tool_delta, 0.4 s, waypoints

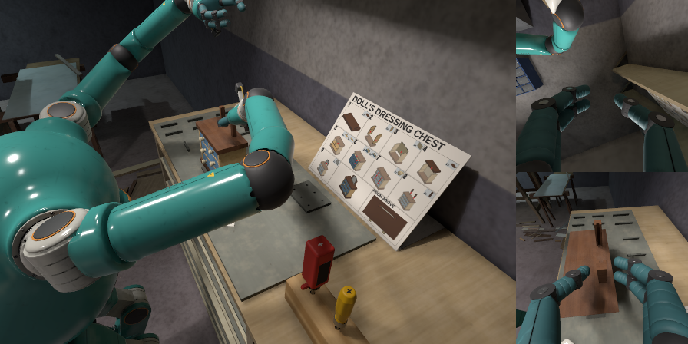R -73 461 866, -32 60 73, 91 -2 41, 33, tips 0 -26 145, 12 25 147, -12 25 147. L -61 155 839, 60 0 -80, 76 -32 57, 34, tips 0 26 146, 12 -25 147, -12 -25 147. Base. Camera 689, 0 60 80, 100 0 0

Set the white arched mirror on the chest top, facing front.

R507493478501494493522t500487500i500513500m500513500 L500500500500500500501t500500500i500499500m500500500 B500500500
